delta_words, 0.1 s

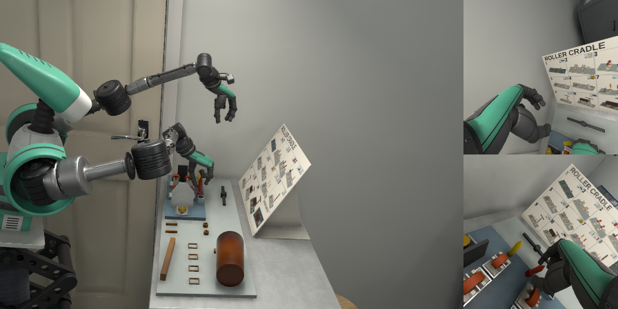R -38 709 1570, 4 100 1, 93 -4 35, 14, tips 15 27 125, 15 67 126, 6 44 74, -10 40 66, -21 39 59. L 21 484 1633, 0 100 0, -67 0 -74, 37, tips 15 -21 124, 24 -73 125, 6 -73 125, -10 -40 66, -22 -39 59. Base. Camera 1648, 4 35 93, 99 -10 0

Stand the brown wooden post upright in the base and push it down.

R left 1 up 6 open 1t500499500i500500500m500500500l500500500 L right 0 open 1t501500500i500500500r500500500l500500500 B500500500
